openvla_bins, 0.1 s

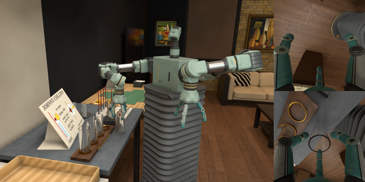R -114 163 1441, -1 96 26, 100 3 -7, 68, tips 0 -41 147, 37 21 147, -37 21 147. L 242 135 1034, -1 96 26, -54 -23 81, 142, tips 0 82 147, 71 -41 147, -71 -41 147. Base. Camera 670, 1 -97 -26

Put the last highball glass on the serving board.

128 129 128 128 128 128 107 128 129 128 128 128 128 129 128 128 128 128 128 128 128 128 255 128 128 128 128 128 128 128 128 128 128 128 128
